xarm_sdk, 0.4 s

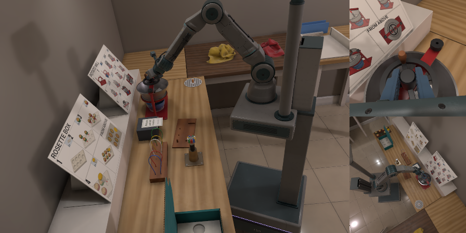R 692 61 230, 72 -35 -60, -43 -90 1, 24. Base. Camera -164 1330 995, 41 -71 -58, -90 -42 -13
arm.set_servo_cartesian([691.8, 61.0, 230.4, 179.4, -52.8, -24.9])
arm.set_gripper_position(188)
base.move(0.0, 0.0, 0.0)

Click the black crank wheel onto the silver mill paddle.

arm.set_servo_cartesian([691.0, 60.7, 217.4, 179.7, -51.2, -25.2])
arm.set_gripper_position(0)
base.move(-0.1, 0.0, 0.0)
